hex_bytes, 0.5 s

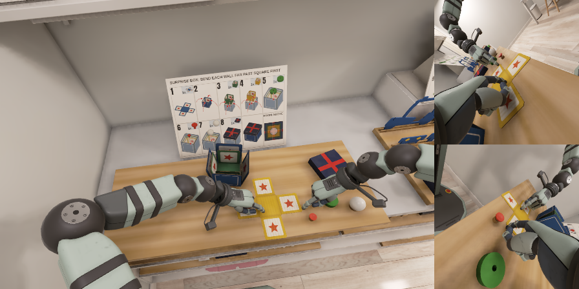R 291 685 284, 5 100 1, -99 5 -10, 0, tips 28 65 80, 24 91 102, 5 33 53, -9 31 49. L 57 695 265, 14 99 1, -98 14 -11, 0, tips 28 -66 79, 24 -94 101, 4 -33 53, -8 -32 49. Base. Camera 715, -4 79 61, 100 5 0

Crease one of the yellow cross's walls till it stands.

80183C7F179E800802FFF8008008007FC7F48078008008008008008007FD803815800800800FFF80080080080180F80F800800800800800800800800800
